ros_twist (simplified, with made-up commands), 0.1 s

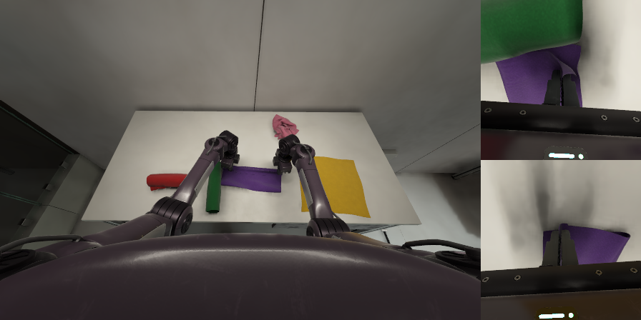R 511 -197 903, -7 0 -100, -100 -7 7, 2. L 530 49 903, -7 0 -100, 96 -28 -7, 2. Base. Head 0 58. Camera 124 -1 1641, 53 0 -85, 0 -100 0

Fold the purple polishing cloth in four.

right_twist: {linear: {x: -0.009, y: -0.002, z: 0.016}, angular: {x: 0.00, y: 0.00, z: 0.00}}
right_gripper: {position: 0.003}
left_twist: {linear: {x: -0.008, y: 0.002, z: 0.018}, angular: {x: 0.00, y: 0.00, z: 0.00}}
left_gripper: {position: 0.000}
cmd_vel: {linear: {x: 0.000, y: 0.000}, angular: {z: 0.00}}
head: {pan: 0.00, tilt: 0.00}
